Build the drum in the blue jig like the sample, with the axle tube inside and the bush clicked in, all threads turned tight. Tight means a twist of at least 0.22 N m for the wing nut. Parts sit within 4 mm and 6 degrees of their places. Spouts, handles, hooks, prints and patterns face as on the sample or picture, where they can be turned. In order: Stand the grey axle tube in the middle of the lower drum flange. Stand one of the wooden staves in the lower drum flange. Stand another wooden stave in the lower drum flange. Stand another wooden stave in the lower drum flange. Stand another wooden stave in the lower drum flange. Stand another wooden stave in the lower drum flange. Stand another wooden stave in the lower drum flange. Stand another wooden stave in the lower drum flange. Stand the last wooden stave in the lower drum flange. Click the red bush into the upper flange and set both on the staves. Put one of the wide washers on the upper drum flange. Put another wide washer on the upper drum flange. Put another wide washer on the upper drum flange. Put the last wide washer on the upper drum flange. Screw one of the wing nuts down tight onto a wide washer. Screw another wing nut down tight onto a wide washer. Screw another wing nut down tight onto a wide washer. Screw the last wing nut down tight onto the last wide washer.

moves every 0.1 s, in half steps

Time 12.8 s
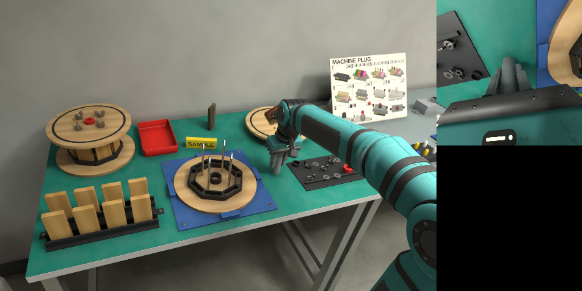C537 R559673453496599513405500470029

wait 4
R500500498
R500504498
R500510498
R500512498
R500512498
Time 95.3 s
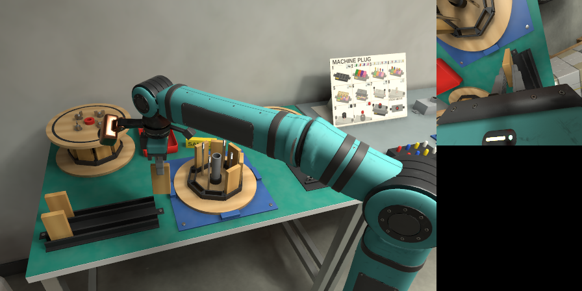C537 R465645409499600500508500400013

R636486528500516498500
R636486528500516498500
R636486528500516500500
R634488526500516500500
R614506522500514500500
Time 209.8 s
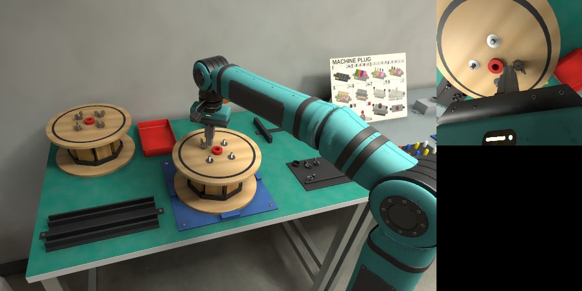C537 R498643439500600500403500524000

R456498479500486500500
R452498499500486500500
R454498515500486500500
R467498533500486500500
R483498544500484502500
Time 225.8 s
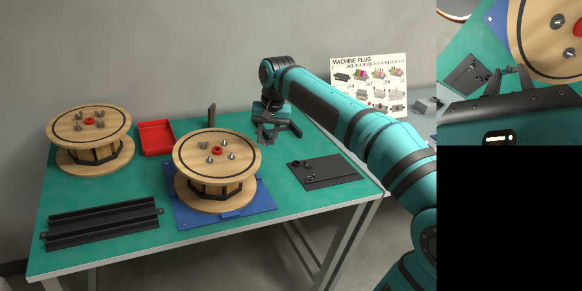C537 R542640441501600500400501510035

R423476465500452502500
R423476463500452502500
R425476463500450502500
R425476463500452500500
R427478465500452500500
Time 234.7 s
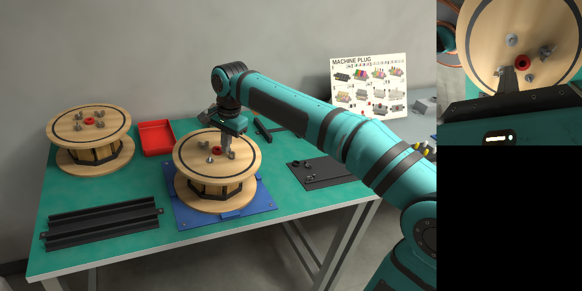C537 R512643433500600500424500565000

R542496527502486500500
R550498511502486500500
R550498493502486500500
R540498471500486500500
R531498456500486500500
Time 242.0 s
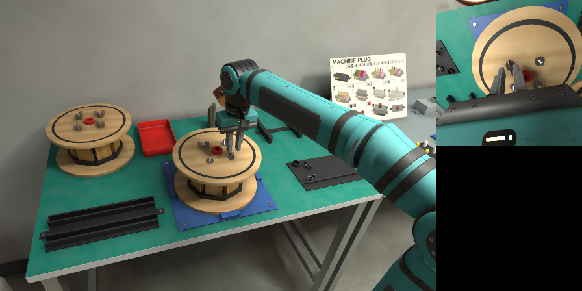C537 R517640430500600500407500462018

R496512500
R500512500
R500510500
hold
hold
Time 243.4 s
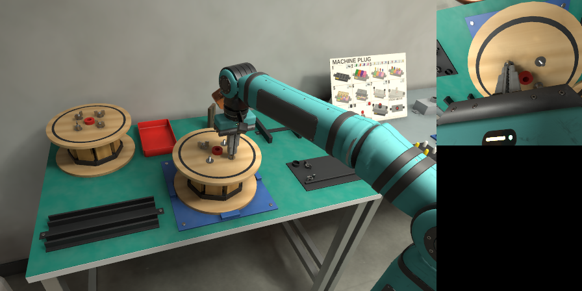C537 R516643430500600500407500462003

R500498498500536500500
R500498498500574500500
R500498498500606500500
R500498498500616500500
R500498498500618500500
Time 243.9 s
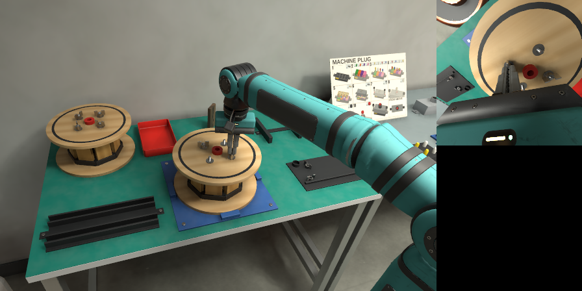C537 R516643430500600500400500509003

R500498498500618500500
R500498498500620500500
R500498498500620500500
R500498498500620500500
R500498498500612500500
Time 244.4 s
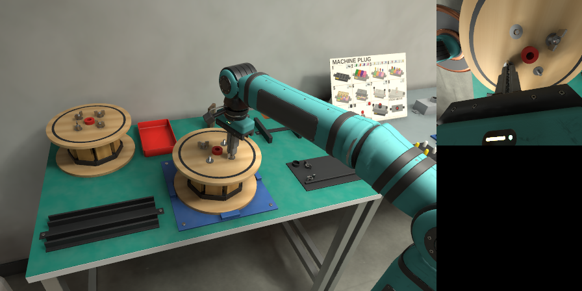C537 R516643430500600500440500580003

R500498498500582500500
hold
hold
hold
hold
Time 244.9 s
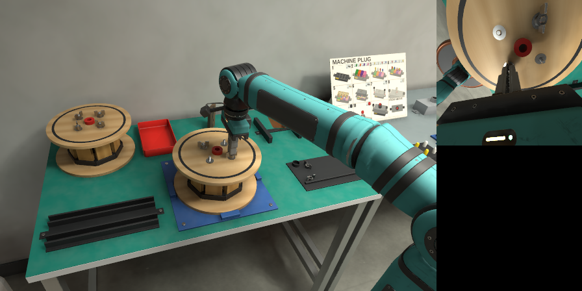C537 R516643430500600500472500596003

hold
R500498496500528500500
R500498496500554500500
R500498496500578500500
R500498496500580500500
R500498496498560500500
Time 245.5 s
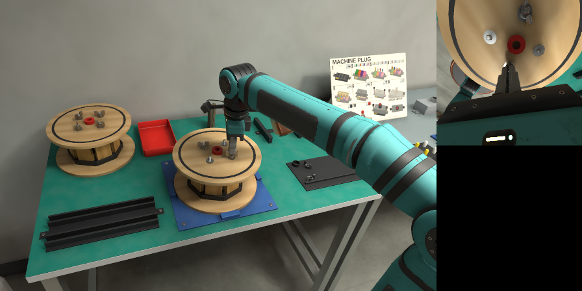C537 R516643430500600501505499600003

R500498496498536500500
hold
hold
hold
hold
R500498496500514500500
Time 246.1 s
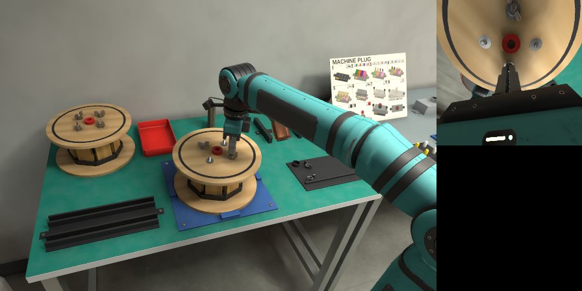C537 R516643430500600500519500598004

R500498496500522500500
R500498496500522500500
hold
hold
hold
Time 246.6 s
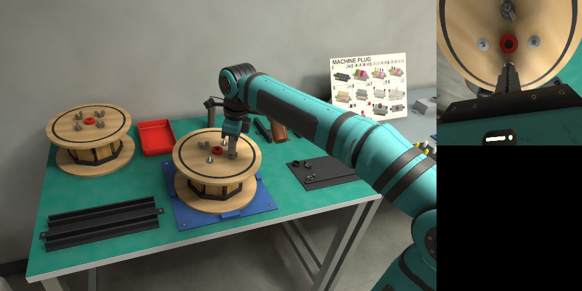C537 R516643430500600501527499596004

hold
R500498498500500500500
hold
hold
hold
R500498498500500500500
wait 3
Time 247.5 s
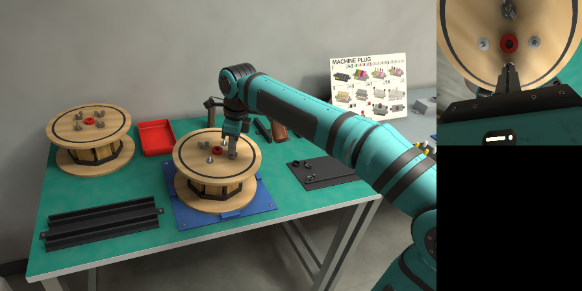C537 R516643430500600501526499597003

R500498498500502500513
hold
hold
hold
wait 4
R502498498500504500500
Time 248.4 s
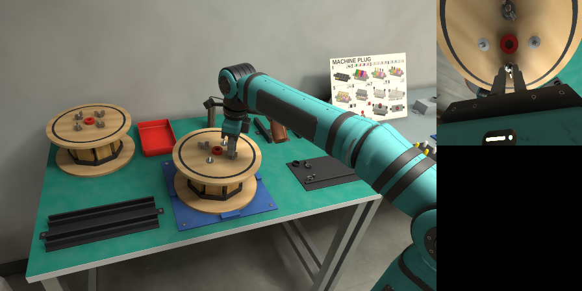C537 R516643430500600501527499596016

R504498498500506500500
hold
hold
hold
R502494500
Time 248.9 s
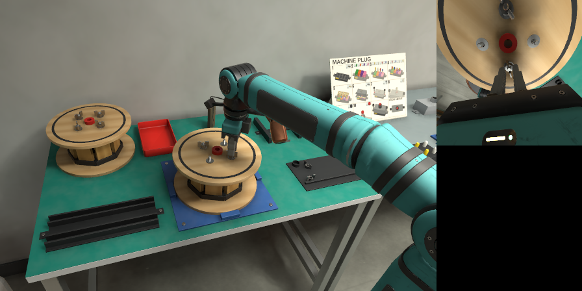C537 R516643430500600500529500596016

R508474500500498500500
R520458506500494500500
R554464519500482500500
R587490535500472500532
R615514546500464500500
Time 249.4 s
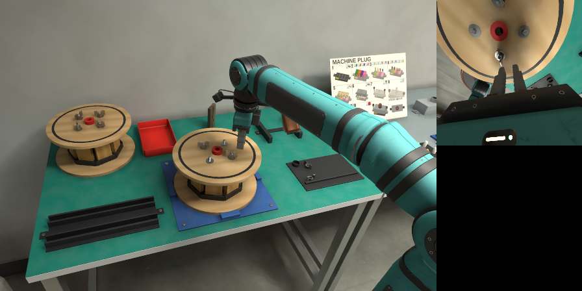C537 R525639434500600500519500598027

R625526550500460500500
R627530550500460500500
R627532552500460500500
R629532552502460498500
R629534552502460498500
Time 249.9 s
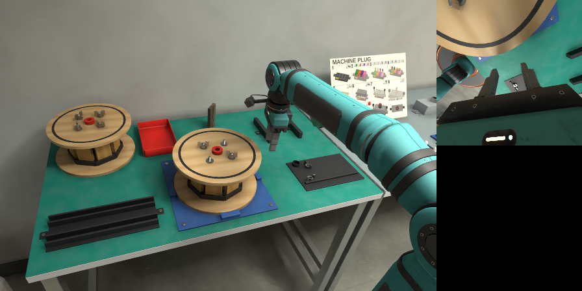C537 R551645445499600499491500600048

R629532550502458498500
R629532552502458498500
R629534552502460498500
R627538552502460498500
R619554548500464498500
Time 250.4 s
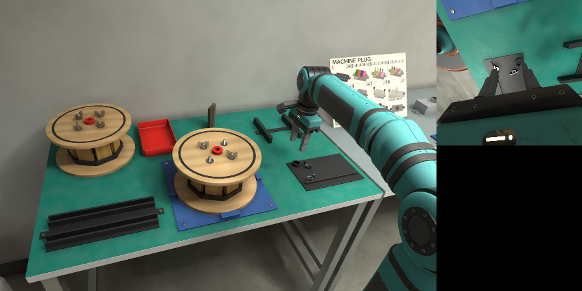C537 R576652456499600500463500593048

R605570542500466498500
R580584531500474498500
R554590521502482498500
R530576510
R514560502
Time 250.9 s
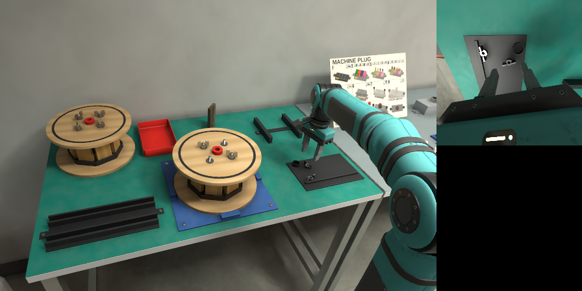C537 R590668461500600500450500586048

R506534500
R502516498
hold
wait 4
R498498496
hold
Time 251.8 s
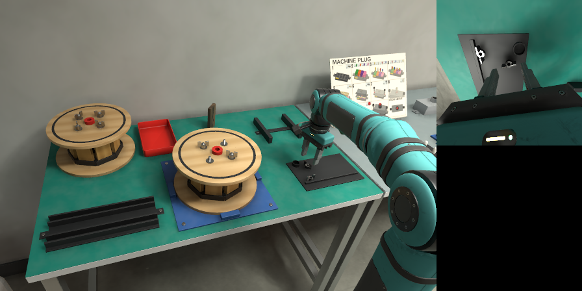C537 R590672461500600500450500586048

hold
R498496498
hold
hold
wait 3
R500514496500498500495
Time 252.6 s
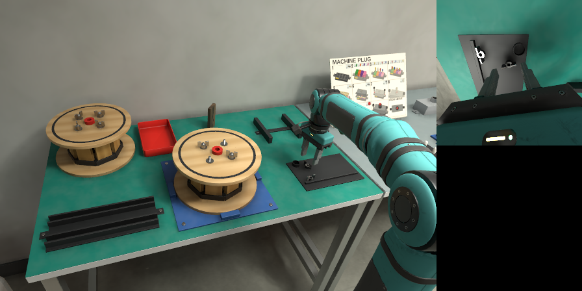C537 R590672461500600500450500586048

R500530496500496500500
R500538496
R500534498500496500500
R500520498
R500510498
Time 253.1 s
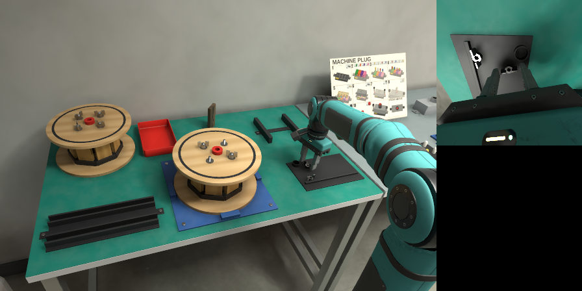C537 R590678461500600500448500585043

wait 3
R500498498500500500460
R500498498500500500460
R500498498500500500460
R500496496500500500490
R500496496500500500490
R500496496500500500490
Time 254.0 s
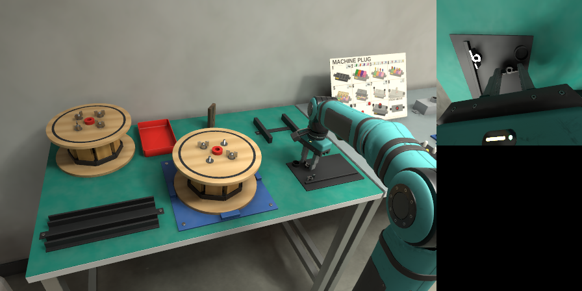C537 R590679461500600500447500585035

R500498498
hold
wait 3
R498470498
R498440498
R492402494502496500500
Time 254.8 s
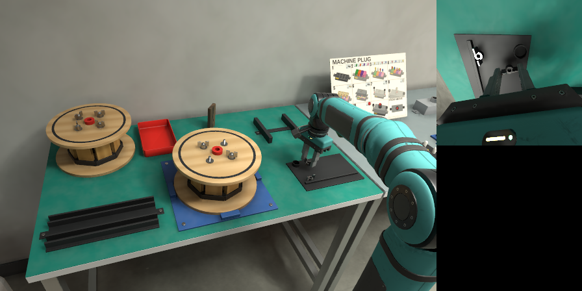C537 R590674461500600500447500585035

R482380490502492500500
R460372481500482500500
R440378473500472500500
R421398465500462500500
R407418459500456500500
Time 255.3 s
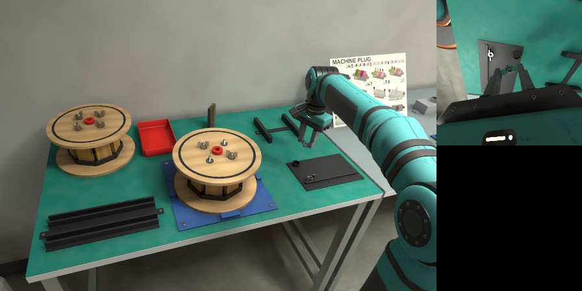C537 R580651457501600500434500575035

R399442456500452502500
R395456456500450502500
R395468454500450502500
R393470454500450502500
R393474454500452502500
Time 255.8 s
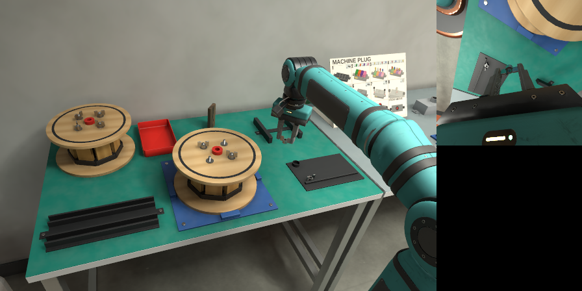C537 R559642449501600500412500548035

R393474456498450502500
R395474456500450502500
R395474456500450502500
R395474454500450502500
R395472454500450500500
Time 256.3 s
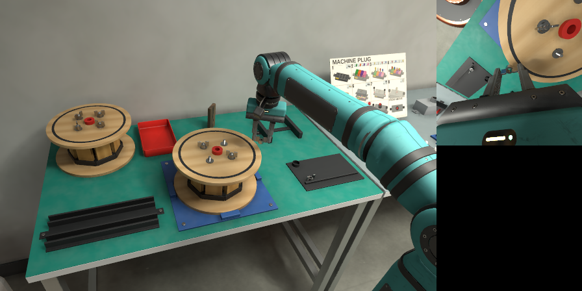C537 R537637440500600500401500515035

R395472454500450500500
R395472456500452502500
R395474454498452502500
R395474456498452502500
R395478456498450502500
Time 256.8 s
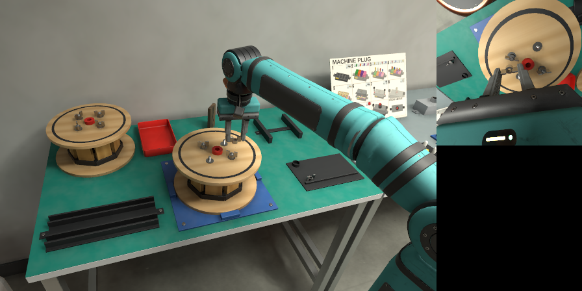C537 R516632431501600500402501480035

R397484458500452502500
R409506463500456502500
R425532467500464500500
R452548479
R474548490500488500500
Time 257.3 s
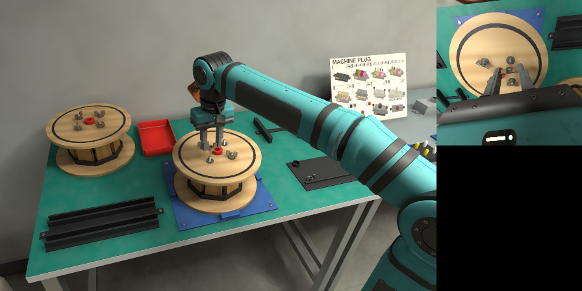C537 R500635425501600500410501456035

R492532496500496502500
hold
R502504498
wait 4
R502498500
hold
hold
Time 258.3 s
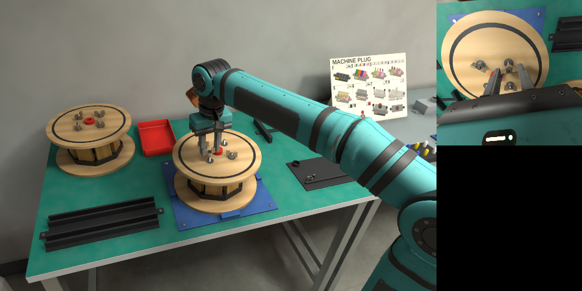C537 R499639425500600500411500455035

hold
hold
hold
R502498498
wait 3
R502500498
R504504498
R504508498
R502512498
R502512498
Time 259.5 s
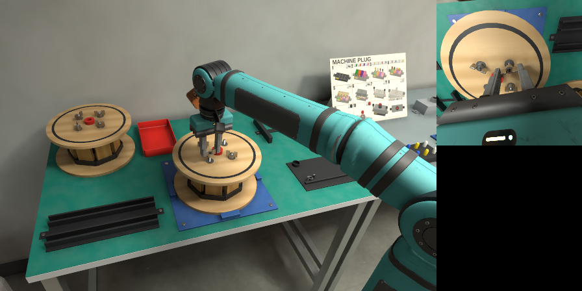C537 R500640425500600500411500455035

R500514500
R502514500
R502514498
R502512498
R502510498
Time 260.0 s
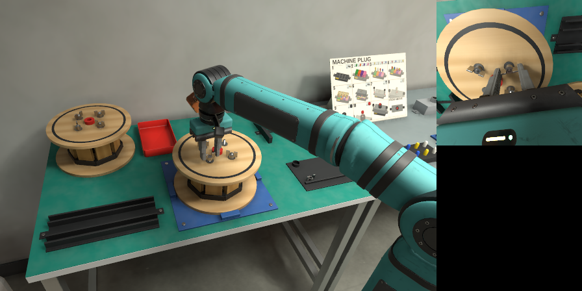C537 R500643425500600500411500454035

hold
R502498498
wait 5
R502498500500546500500
R502498500500592500500
R502500500500632500500
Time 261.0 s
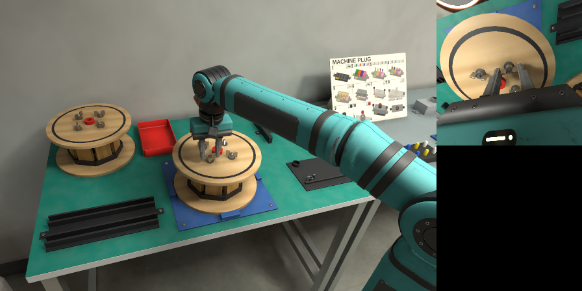C537 R500643425500600500404500472035

R502500500500644500500
R502500500500648500500
R502500500500640500500
R502500500500602500500
hold
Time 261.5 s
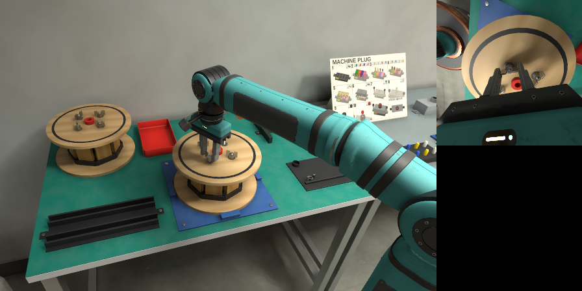C537 R499643425500600500425500567035

R504498498500522500500
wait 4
R502498498
hold
hold
hold
R502498498500500500500
hold
hold
hold
R502498498500500500510
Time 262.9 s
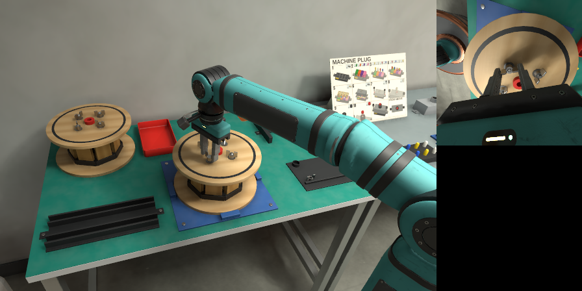C537 R499643425500600500429500571035

hold
hold
hold
R498498496
R488494488500498500500
R480492478
